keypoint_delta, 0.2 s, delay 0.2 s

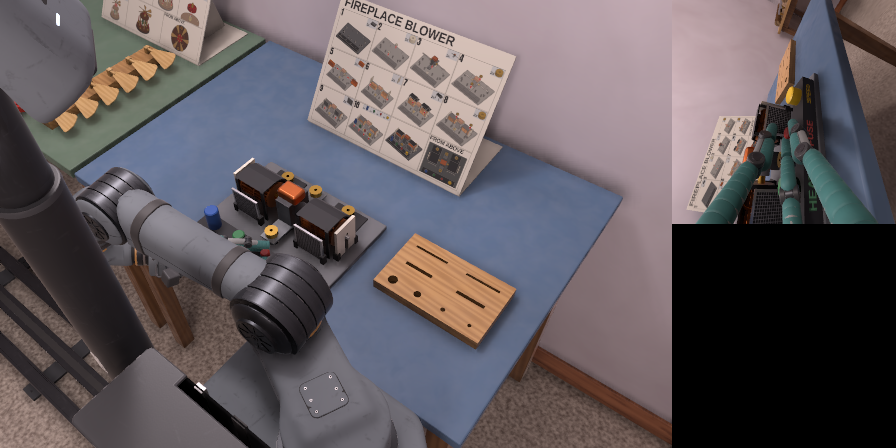R -170 880 689, 97 22 11, -1 49 -87, 21. Base. Camera 940, -3 76 65, 100 3 0

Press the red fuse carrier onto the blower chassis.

R499497500501496510500507490 B500500500
